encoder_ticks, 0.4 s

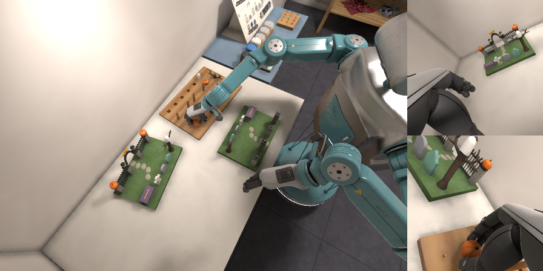R joints 104 12 -109 51 71 -52 59, 739 -129 62, 0 0 -100, 99 -11 0, 25, tips 15 26 124, 21 66 126, 4 66 125. L joints 136 55 -95 106 86 -83 51, 548 257 323, 0 0 -100, -100 0 0, 96, tips 15 12 123, 21 -106 124, 4 -106 125. Torso joints 205. Base. Camera 729 392 941, -2 -45 -89, -100 9 -2
3227,2183,810,2628,2851,1453,2714,25,15,26,124,21,66,126,4,66,125,3599,2668,966,3249,3026,1104,2633,96,15,12,123,21,-106,124,4,-106,125,205,0,0,2048

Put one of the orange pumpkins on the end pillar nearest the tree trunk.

3324,2211,841,2782,2855,1332,2793,10,17,41,121,20,55,123,5,62,124,3599,2669,966,3250,3025,1104,2633,96,15,12,123,21,-106,124,4,-106,125,205,0,0,2048
